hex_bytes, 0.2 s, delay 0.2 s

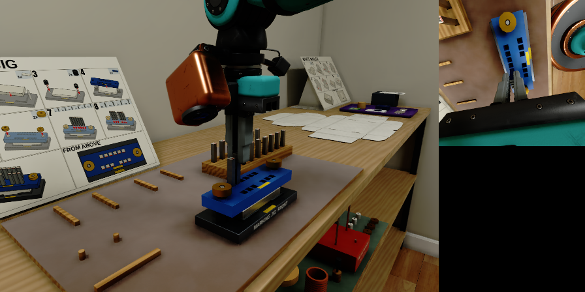R 29 145 453, -1 100 0, 77 1 -64, 9. Camera 258, 0 28 96, 100 1 0

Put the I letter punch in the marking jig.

7FD7FE8077F880B800FFF
